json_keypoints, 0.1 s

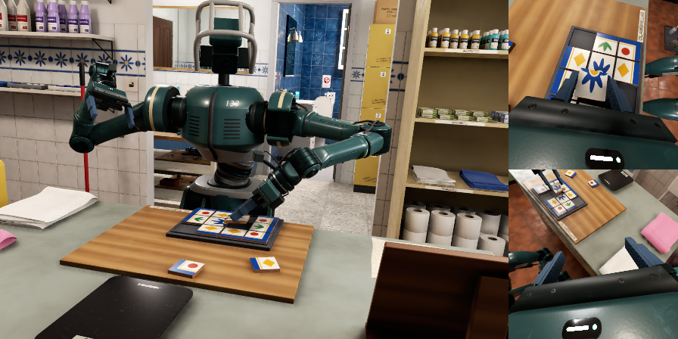R 302 -254 251, 57 54 -62, 80 -52 29, 110. L 460 185 63, 11 -73 -67, -99 -7 -9, 54. Base. Camera 1425 441 413, -95 -22 -23, -23 97 5
{"right": {"points": [233.3, -318.8, 325.4, 249.6, -220.9, 231.8, 354.2, -288.1, 270.0]}, "left": {"points": [446.0, 273.3, 143.0, 423.0, 182.6, 59.2, 496.4, 187.7, 66.2]}, "base": [0.0, 0.0, 0.000]}

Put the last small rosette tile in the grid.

{"right": {"points": [233.3, -318.9, 325.4, 249.7, -221.0, 231.8, 354.2, -288.2, 270.0]}, "left": {"points": [443.2, 279.2, 141.1, 417.5, 190.2, 57.6, 485.0, 190.7, 63.8]}}
